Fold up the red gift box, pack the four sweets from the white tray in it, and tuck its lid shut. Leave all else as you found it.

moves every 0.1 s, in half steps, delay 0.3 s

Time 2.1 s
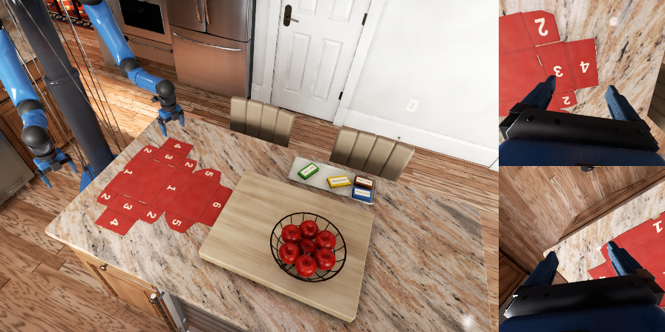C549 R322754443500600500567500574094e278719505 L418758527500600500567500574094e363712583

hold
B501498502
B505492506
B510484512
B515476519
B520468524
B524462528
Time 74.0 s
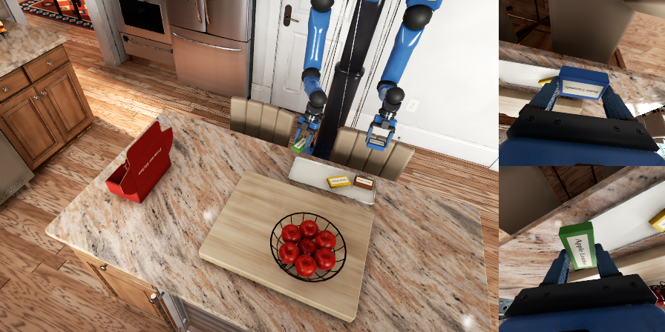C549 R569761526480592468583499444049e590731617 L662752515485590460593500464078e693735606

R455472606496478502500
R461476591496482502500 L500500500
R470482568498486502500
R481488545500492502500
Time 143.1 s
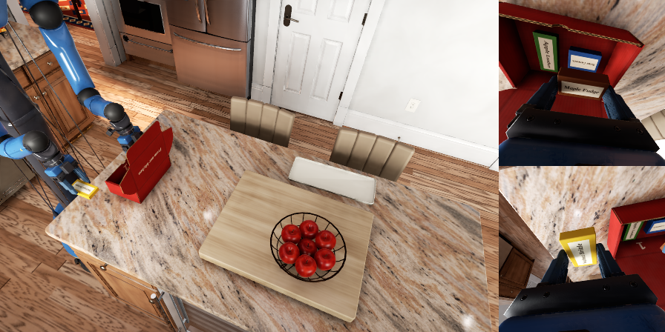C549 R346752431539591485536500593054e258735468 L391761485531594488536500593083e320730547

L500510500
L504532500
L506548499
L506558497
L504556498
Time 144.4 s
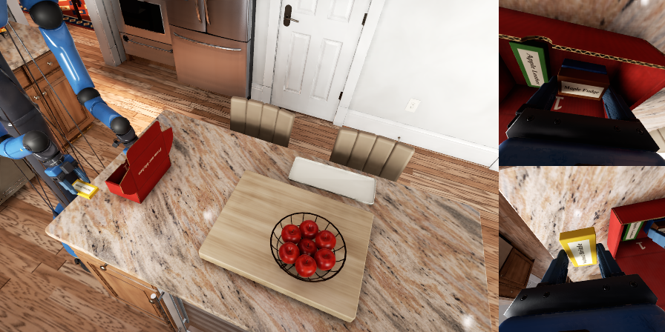C549 R346752431539591485536500593054e258735468 L392778485530595488536500593083e319730548

hold
L500488500
L500470500
L496446502
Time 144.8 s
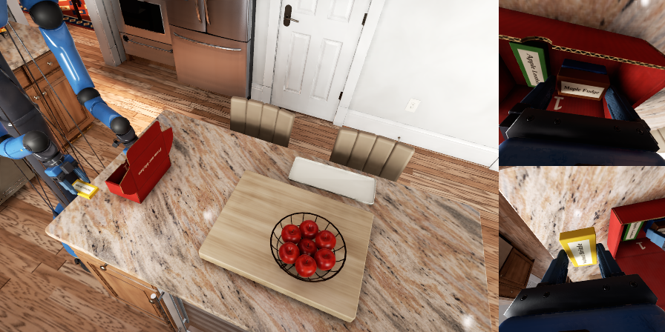C549 R346752431539591485536500593054e258735468 L392778485530595488537500593094e318730548

L489424507
L494416535495506495500
L509424575490516485500
R509500507 L524436610487522477500
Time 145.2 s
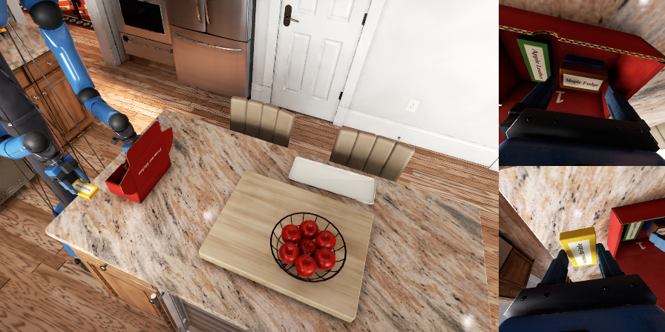C549 R346752431539591485536500593054e258735468 L392769485530595488537500593094e319730548

R527504519 L534442627487526473500
R550510532500500498500 L537438624484530472497
R576516543500502496500 L539426608478534472500
R595522555498502496500 L541408588475542473500
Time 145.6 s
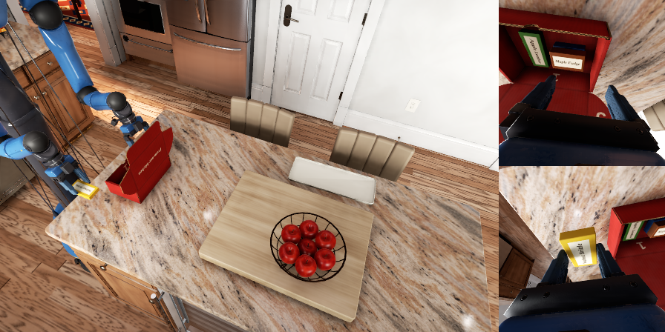C549 R349752432539591485536500593054e259735467 L395752506541587474551501586094e310734561

R607524569498500496500 L543388567470548471500
R599522581500500496500 L541386551469548474500
R577518589 L535398542471542477497
R552512582 L526418533477534481500
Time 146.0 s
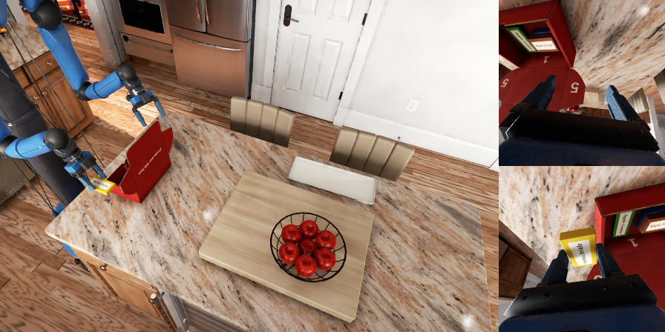C549 R366757442541590483537500593054e271734465 L403734525546573449572503569091e311734566

R532506563 L515438524484526486497
R517502536 L506462513491514493500
R506498513 L500484502496506497497
hold
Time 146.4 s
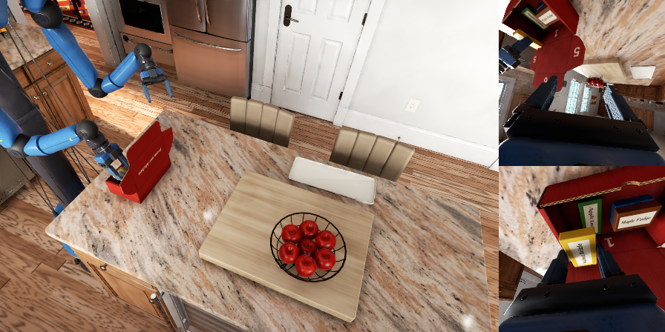C549 R381760460542589483537500593054e281732468 L410714534537553424590501544085e326730571

L500500498500500500497
hold
L500502502500498500497
hold
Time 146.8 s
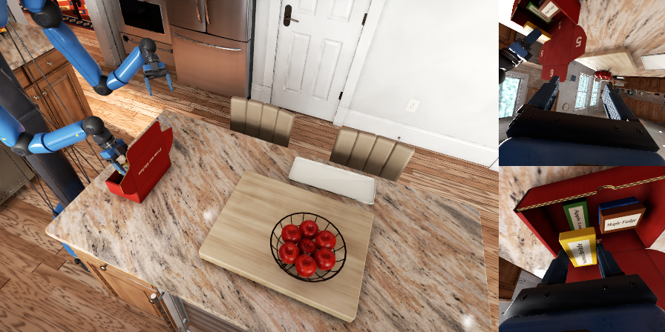C549 R383760463542589483537500593054e282732468 L410711535534550420592500539079e328730572

L498498500500500500497
hold
L500500498500500500497
hold
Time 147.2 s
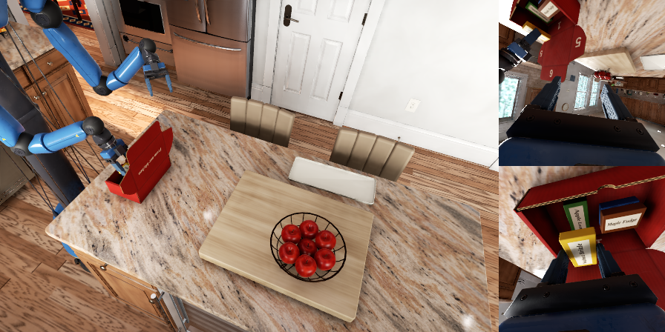C549 R383760463542589483537500593054e282732468 L411711535535550421592500540073e327730572

L500500500500500500497
hold
L500498500500500500497
hold
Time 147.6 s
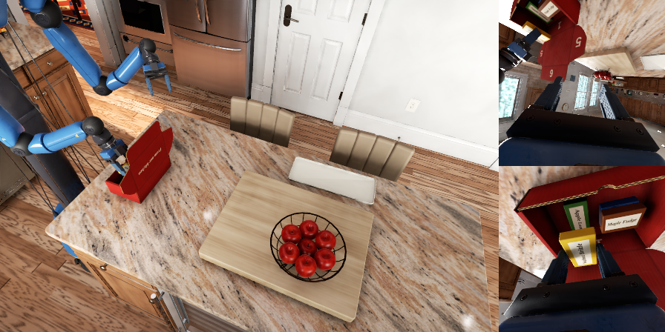C549 R383761463542589483537500593054e282732468 L411711535535550421592500540067e327730572

R498514500 L498500500500500500497
R496536500
R496554502 L500500500500500500497
R496562502 L500498500
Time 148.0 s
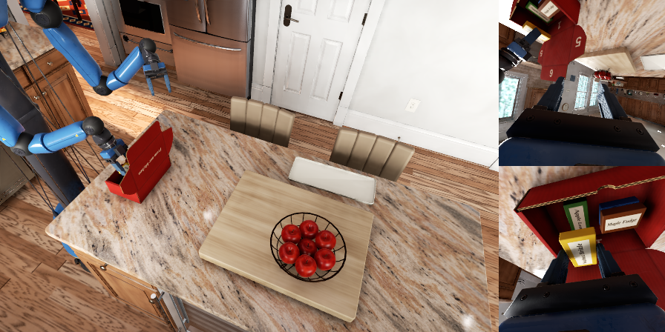C549 R383761463542589483537500593054e281732468 L411711535535550421592500540061e327730572

R496558502 L500498500500500500497
R496548500500500500514
R498530500 L500500500500500500497
hold
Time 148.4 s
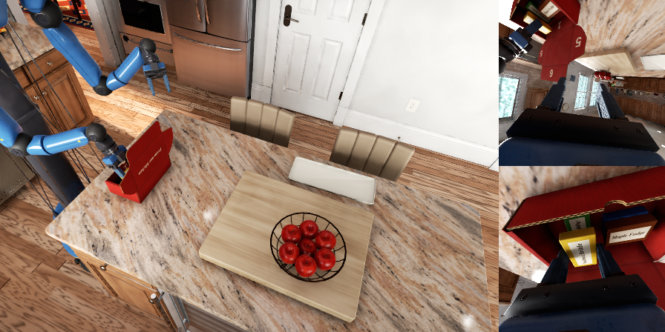C549 R382773463542589483537500593054e278733468 L411711535535550421592500540055e327730572

R500500500 L498500500500500500497
hold
L500498500500500500497
L500498500
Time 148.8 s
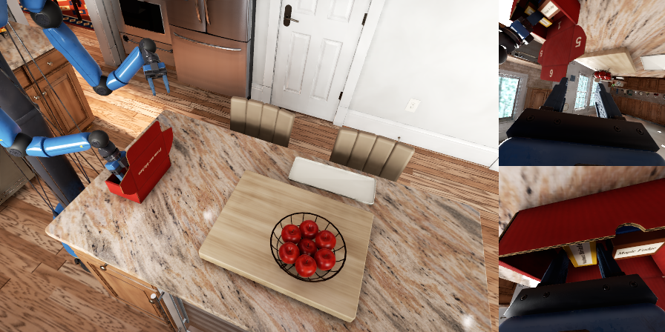C549 R382779464542589483537500593066e278733468 L411711535535550421592500540049e327730572

L500500500500500500497
hold
L500500500500500500497
hold
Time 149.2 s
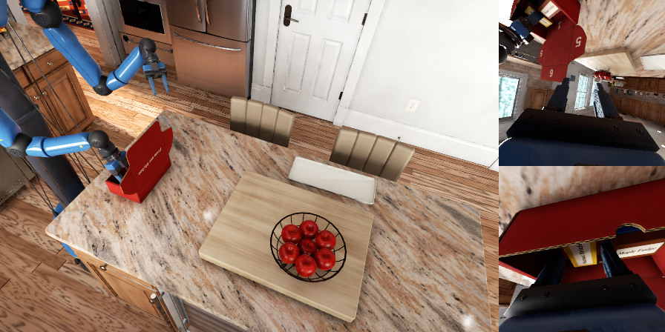C549 R382779463542589483537500593068e278733468 L411711535535550421592500540043e327730572

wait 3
R500500502
hold
hold
R500496500 L500498498500500500497
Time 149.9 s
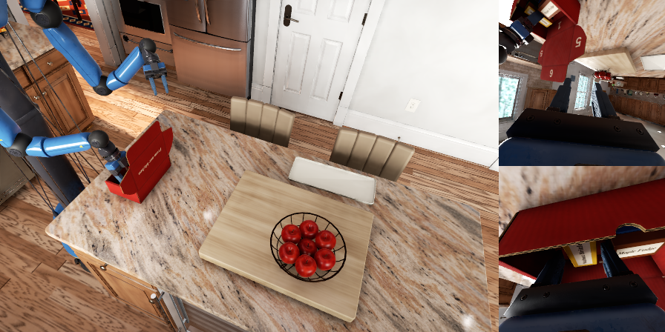C549 R382779464542589483537500593068e278733468 L411711535535550421592500540040e327730572

R500480500 L499498492498500502500
R500460500 L502496482495502507500
R502434498500498498500 L503494471493504509500
R499414494499496494480 L504494463491504511500
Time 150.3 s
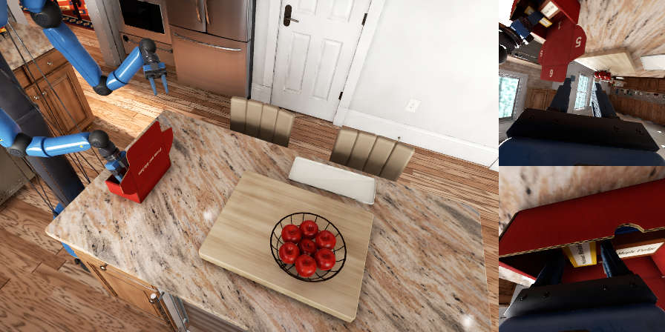C549 R382778464542589483537500593068e278733468 L411711535535550421592500540040e328730572

R487408477499482478500 L506492453490504513490
R473406463499466458460 L507488445486504516482
R464404454497456446460 L504486435484504520500
R462402450497452442460 L505484427483506522491
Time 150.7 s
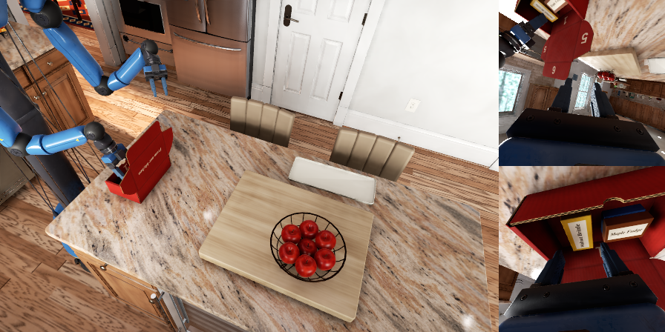C549 R382762463547587485533499594068e275733467 L412710528529548417592510537030e331729570

R468404452499454444469 L507484425481506523500
R480408456504458449476 L511488424481506523490
R509408461515462462500 L513492426482506520500
R538408463527464476500 L513494426484506518500
